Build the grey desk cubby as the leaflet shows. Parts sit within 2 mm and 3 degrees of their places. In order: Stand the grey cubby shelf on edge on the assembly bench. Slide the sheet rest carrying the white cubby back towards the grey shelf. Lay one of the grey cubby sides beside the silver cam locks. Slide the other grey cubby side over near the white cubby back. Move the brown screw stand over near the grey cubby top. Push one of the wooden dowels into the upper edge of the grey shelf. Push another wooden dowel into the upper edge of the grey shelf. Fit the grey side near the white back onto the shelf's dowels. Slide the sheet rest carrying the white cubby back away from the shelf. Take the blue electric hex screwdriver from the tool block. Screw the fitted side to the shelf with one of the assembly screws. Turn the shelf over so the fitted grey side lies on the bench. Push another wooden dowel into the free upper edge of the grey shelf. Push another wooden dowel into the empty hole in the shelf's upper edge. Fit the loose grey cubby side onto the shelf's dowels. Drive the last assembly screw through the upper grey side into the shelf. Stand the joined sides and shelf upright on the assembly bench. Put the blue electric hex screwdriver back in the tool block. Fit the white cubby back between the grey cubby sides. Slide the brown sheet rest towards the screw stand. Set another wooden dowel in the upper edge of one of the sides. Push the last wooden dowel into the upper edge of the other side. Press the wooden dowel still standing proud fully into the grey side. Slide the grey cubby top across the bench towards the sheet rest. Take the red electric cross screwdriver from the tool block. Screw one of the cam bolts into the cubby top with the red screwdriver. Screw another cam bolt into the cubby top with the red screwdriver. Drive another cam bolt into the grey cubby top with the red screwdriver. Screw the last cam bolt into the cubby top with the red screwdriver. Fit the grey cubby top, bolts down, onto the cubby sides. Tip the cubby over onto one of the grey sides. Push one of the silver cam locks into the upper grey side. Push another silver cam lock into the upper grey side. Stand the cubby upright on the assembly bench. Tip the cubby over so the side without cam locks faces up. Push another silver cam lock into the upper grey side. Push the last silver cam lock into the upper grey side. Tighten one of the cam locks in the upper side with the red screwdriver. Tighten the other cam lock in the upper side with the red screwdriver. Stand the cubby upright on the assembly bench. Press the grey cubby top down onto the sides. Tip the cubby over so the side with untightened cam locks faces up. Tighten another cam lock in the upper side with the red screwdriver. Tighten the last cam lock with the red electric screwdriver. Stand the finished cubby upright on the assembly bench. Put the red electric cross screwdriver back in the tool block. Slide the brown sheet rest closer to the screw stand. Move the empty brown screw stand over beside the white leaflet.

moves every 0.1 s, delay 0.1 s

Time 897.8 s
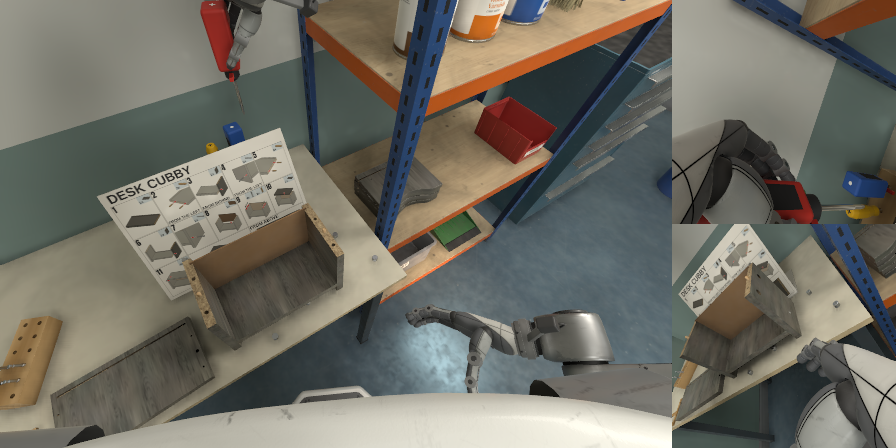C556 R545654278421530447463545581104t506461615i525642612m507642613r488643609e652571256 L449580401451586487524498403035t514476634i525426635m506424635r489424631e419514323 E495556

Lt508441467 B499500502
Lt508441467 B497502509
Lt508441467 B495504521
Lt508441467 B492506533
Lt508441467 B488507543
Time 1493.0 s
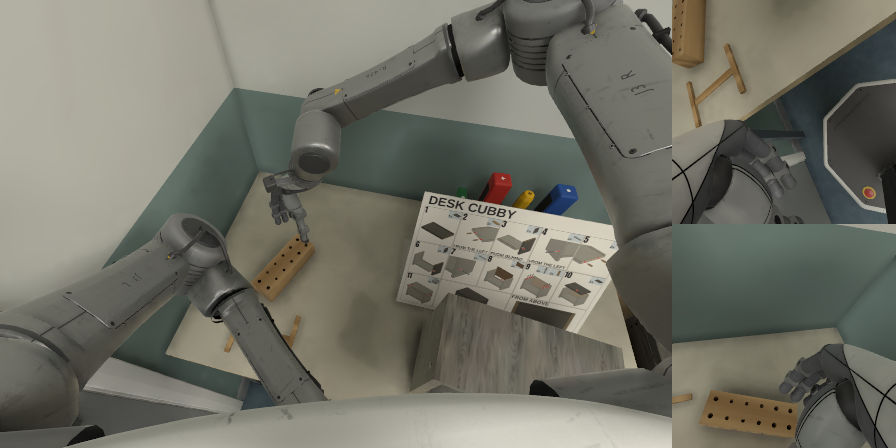C556 R475644342506592462441534573081t511502634i525599635m507599635r489600632e560541342 L472678233477581446512447416026t515471635i525429636m507428635r489428631e440611307 E495556

R483545496512484498500
R485542496510486499500
R487535496509488499500
R491527497507491500500
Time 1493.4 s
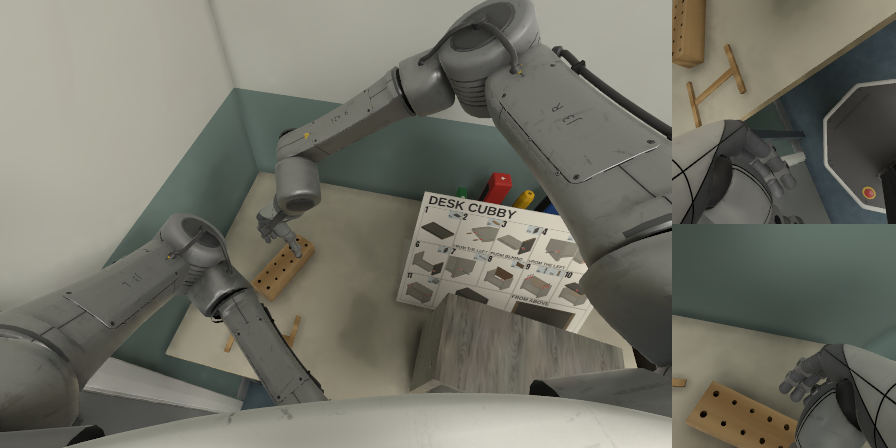C556 R468663341515597479426525563081t511502634i525599635m507599635r489600632e546552341 L472678233477581446512447416026t515471635i525429636m507428635r489428631e440611307 E495556

R494520497506493500500
R497511498
hold
hold
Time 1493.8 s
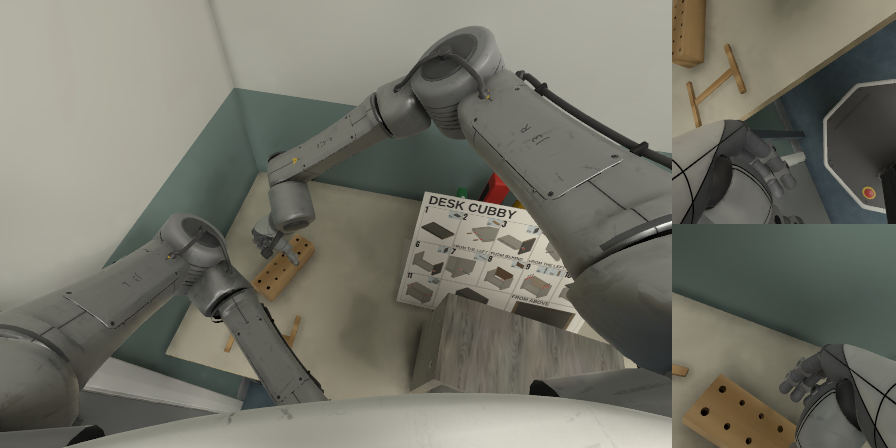C556 R465672341517598488420521557081t511502634i525599635m507599635r489600632e540559340 L472678233477581446512447416026t515471635i525429636m507428635r489428631e440611307 E495556

hold
hold
R501499499
R502499499
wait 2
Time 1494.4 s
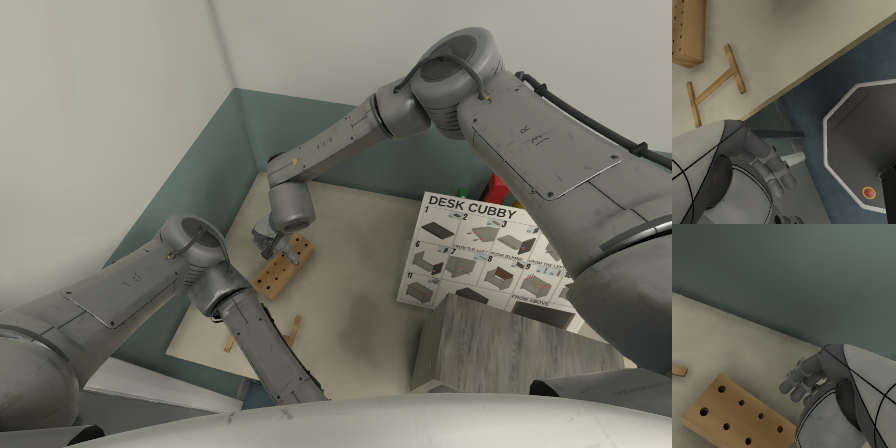C556 R465672341517598488420521557081t511502634i525599635m507599635r489600632e541559340 L472678233477581446512447416026t515471635i525429636m507428635r489428631e440611307 E495556

hold
R501508498
R502516498
R502519497500499500500
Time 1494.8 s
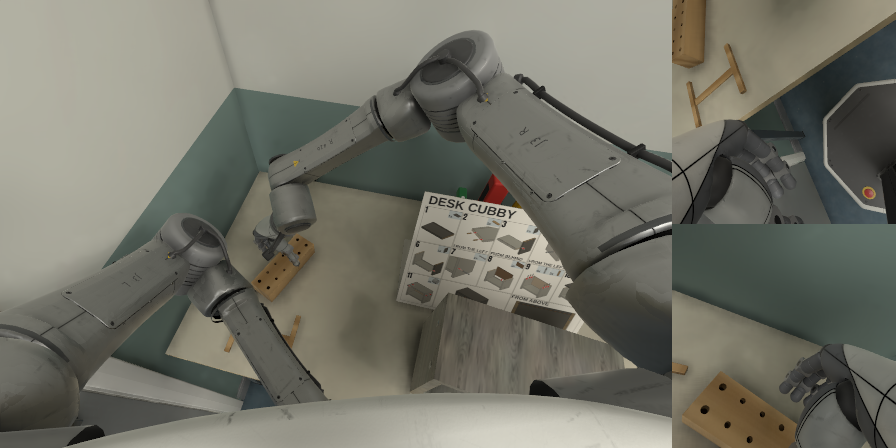C556 R465674341517598488420521557081t511502634i525599635m507599635r489600632e541559340 L472678233477581446512447416026t515471635i525429636m507428635r489428631e440611307 E495556

R502516498
R501513499
R501512499
R500512498
